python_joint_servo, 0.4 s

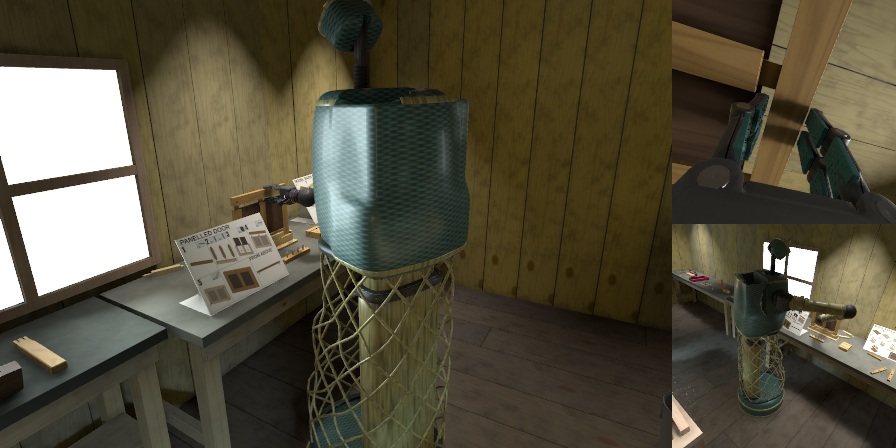R joints 90 35 55 113 -32 65 36, 811 -17 299, 93 38 0, 0 0 100, 47. Torso joints 818. Base. Camera -1017 830 738, 79 -53 -29, -57 -82 -4
arm.servo_j([1.566, 0.615, 0.957, 1.978, -0.566, 1.143, 0.621])
arm.gripper.move(0.047)
torso.move(0.818)
base.move(0.000, 0.000, 0.000)

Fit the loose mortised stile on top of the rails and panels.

arm.servo_j([1.571, 0.630, 0.949, 2.009, -0.564, 1.155, 0.609])
